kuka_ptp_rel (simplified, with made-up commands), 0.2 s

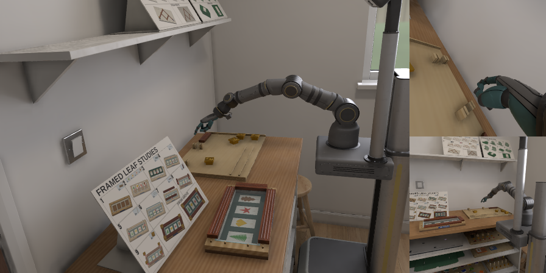R joints -7 56 -17 56 59 32 -59, 723 51 98, 19 8 -98, 91 36 21, 0, tips 27 66 79, 24 93 102, 4 34 54. Torso joints 558. Base. Camera 175 1564 702, 32 -88 -36, -95 -32 -7

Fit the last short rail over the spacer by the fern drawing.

PTP_REL {A1 2.92, A2 3.12, A3 -1.79, A4 -3.89, A5 -0.18, A6 -1.74, A7 4.17}
GRIP(0.4)
